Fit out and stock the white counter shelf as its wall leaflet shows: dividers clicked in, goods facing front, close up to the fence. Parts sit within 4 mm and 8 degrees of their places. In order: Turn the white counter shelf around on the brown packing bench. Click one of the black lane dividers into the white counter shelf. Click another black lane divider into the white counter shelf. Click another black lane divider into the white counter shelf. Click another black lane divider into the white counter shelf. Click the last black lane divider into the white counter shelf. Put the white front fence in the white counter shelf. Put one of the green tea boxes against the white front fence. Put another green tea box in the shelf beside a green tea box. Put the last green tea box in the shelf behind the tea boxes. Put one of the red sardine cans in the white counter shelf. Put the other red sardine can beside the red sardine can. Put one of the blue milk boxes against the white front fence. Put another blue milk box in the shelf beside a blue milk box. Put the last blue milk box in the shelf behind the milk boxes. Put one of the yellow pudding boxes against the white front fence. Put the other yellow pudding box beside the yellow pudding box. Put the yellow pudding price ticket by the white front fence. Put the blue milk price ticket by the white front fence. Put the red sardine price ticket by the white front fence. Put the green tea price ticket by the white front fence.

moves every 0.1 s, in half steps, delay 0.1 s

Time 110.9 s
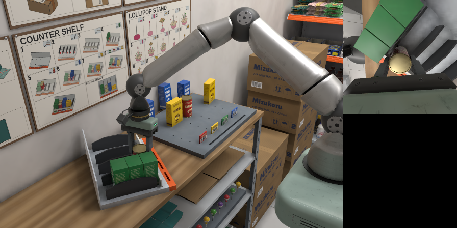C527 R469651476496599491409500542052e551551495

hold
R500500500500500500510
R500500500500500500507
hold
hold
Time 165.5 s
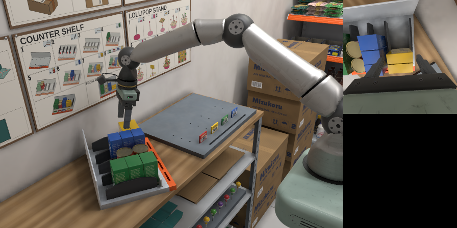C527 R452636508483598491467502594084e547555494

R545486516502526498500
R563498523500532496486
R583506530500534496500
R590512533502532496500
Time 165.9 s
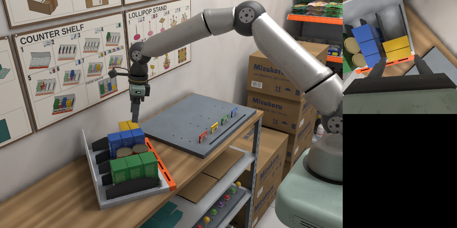C527 R464634513483599496488502599070e554546493

R596516533500528498500e558456505
R596520535500524498500e558464507
R596522535500520496500
R594522531500520496500
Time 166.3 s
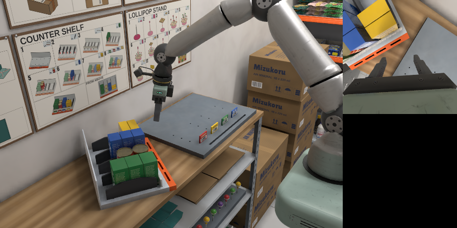C527 R485638520484599500508501600070e567536493

R594524533500520498500
R596524533500518498500
R596524533500518498500
R594526533498520498500
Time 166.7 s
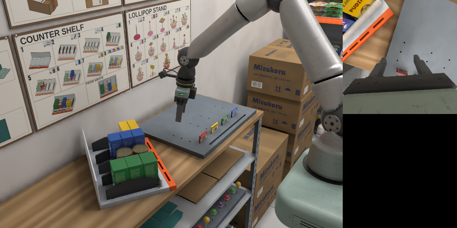C527 R506643528486599503523500597070e577530493

R594528533498524496500
R592528533500528496500
R587526529500530496500
R579526526498532496500
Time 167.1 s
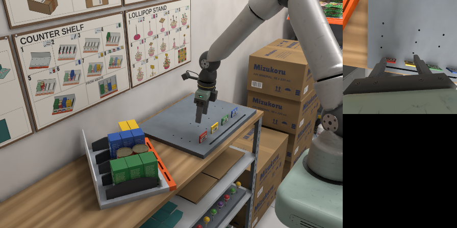C527 R524648534488599504539500592070e585528494

R557524521498532496500
R535520512500528496500
R516512505500516498500
hold
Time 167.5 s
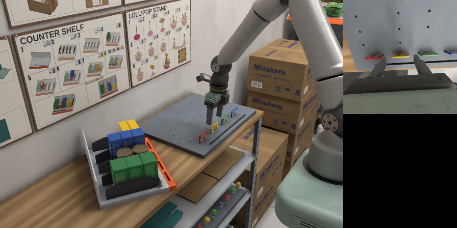C527 R538654539492600506560500580070e586528494

hold
hold
R498514500502500500500
R498528502
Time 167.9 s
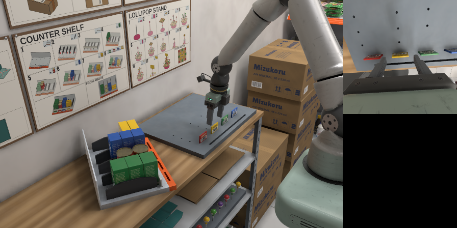C527 R538654539492600506561500579070e586528495

R498536500
R500534500
R502524500
R500512500
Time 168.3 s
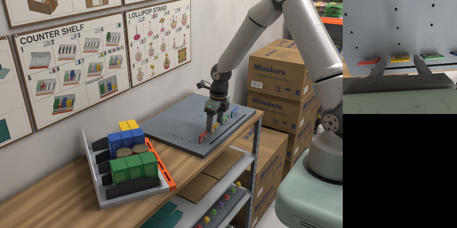C527 R538662539492600507561499579070e583531498

hold
R500502500
R500502500500500500473
R500500500
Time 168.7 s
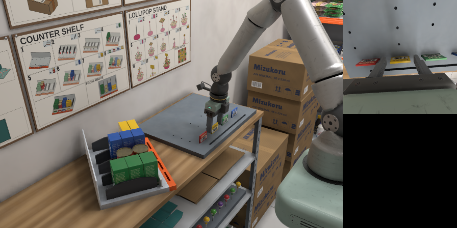C527 R538663539492599507561499579068e582532498

hold
hold
R500496500
R500478500500500500493
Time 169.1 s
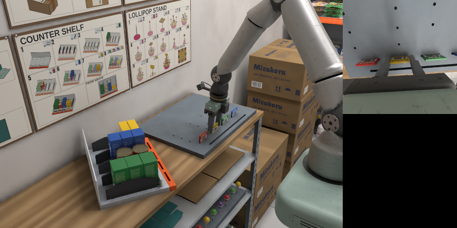C527 R538663539492599507561499579049e582532498

R498454498500498502504
R492438496500486502500
R484434495500470500500
R468442490500462498500
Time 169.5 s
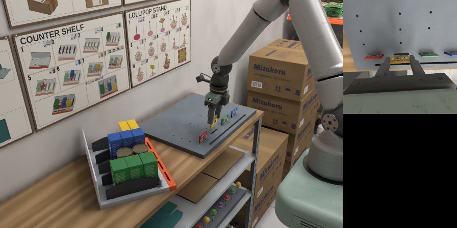C527 R537652538491599506555500584049e587528494

R453454483500462500500
R433472476500464500500
R417484472500464500500
R406500467500464500500
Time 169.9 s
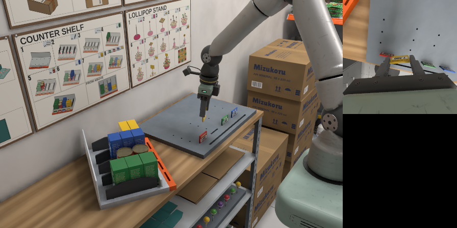C527 R527644535490599504532499595049e587526492

R400512465500468500500e453534524
R398520463500472500500e445540523
R400524465500476500500
R400526465500478502500
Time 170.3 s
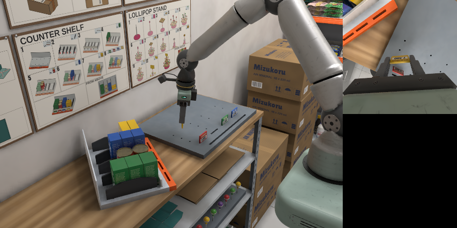C527 R503646526490600501505500600049e577533496

R400528465500476502500
R402530465500472500500
R410532467500468500500
R433530476500466502500
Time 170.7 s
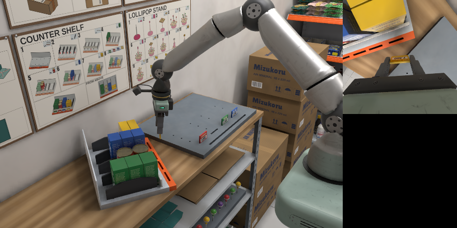C527 R481653518491600498484500599049e562544498

R459524484500466502500
R480514493500478500500
R492504498
hold
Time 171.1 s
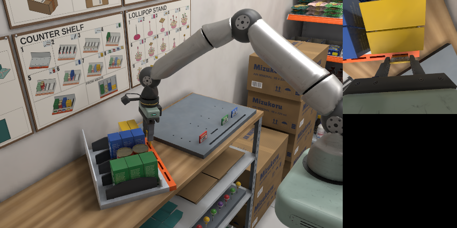C527 R473657515491600496466500594049e554553500

hold
R500506500
R500510502
R500514502500498500500
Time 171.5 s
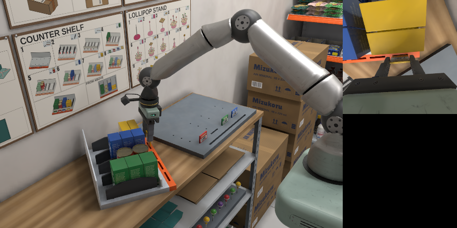C527 R472658515491600496465500594049e554553500

R500516500
R500518500
R500516500
R500514500
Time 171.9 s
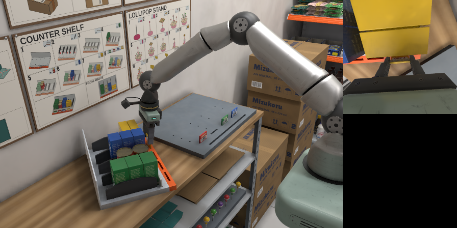C527 R472661515491600496465500594049e553555500

R500512500
hold
hold
hold
R500502500500500500515
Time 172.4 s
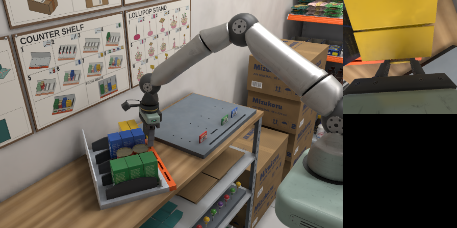C527 R472663515491600496465500594049e553556501

hold
hold
hold
R500488500
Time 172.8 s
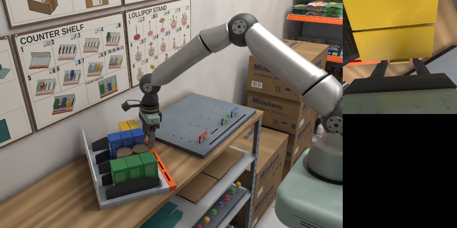C527 R472663515491600496465500594064e552556501

R500466500
R504450502500508502500
R510446507500520502500
R527452517500528502500
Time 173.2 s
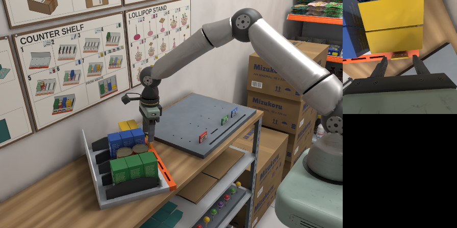C527 R473657515490599497467500594064e555552500

R548460531500532502500
R570470544500534504506
R581480550500530504500
R587490555498526502500
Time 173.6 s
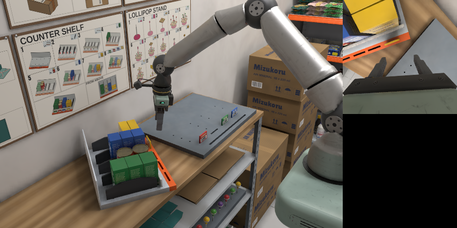C527 R483648522487599500490499600071e564542498

R587496555498524502500
R587500555500520502500
R589502555500518500500e555482513
R589504555500520500500e553486515
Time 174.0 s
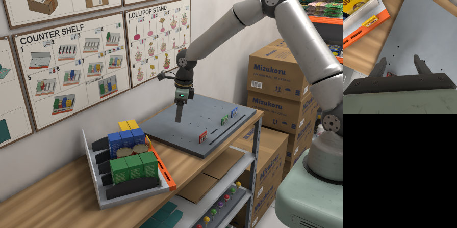C527 R505646535485599502510500599070e576536499

R589506555500520502500
R587506553500520502500
R587506555500518500500
R587508555500516500500
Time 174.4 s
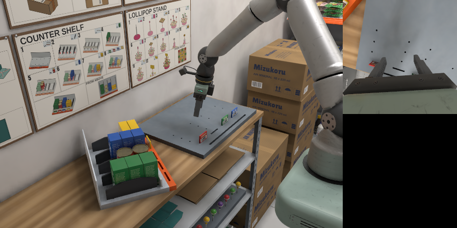C527 R524648547484599504525500597070e588533502

R587508555502516502500
R589508555502516502500
R589510555500518502500
R587512555500522502500
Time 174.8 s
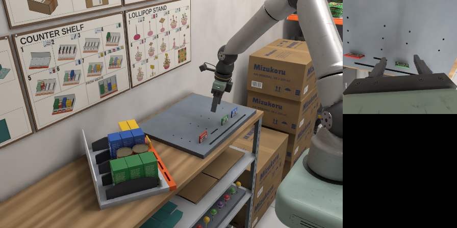C527 R541649558484598506536500593070e598532505

R587512555502526500500
R574514546502528500500
R554516535502530502500
R533514522502524502500
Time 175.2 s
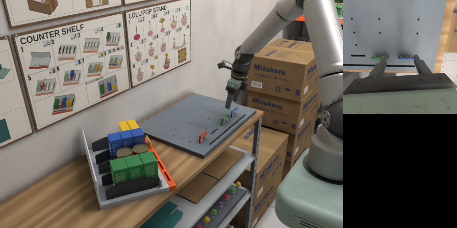C527 R561652571484598511555500583070e605533508

hold
hold
hold
hold
R500514500
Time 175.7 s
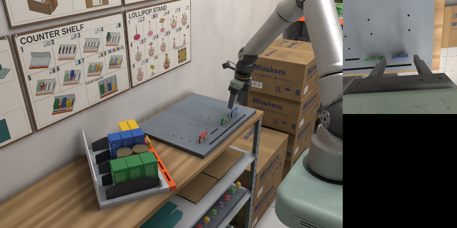C527 R564654573485598512561500579070e606534508

R500530500502500502500
R498536500
R500534498
R500524500
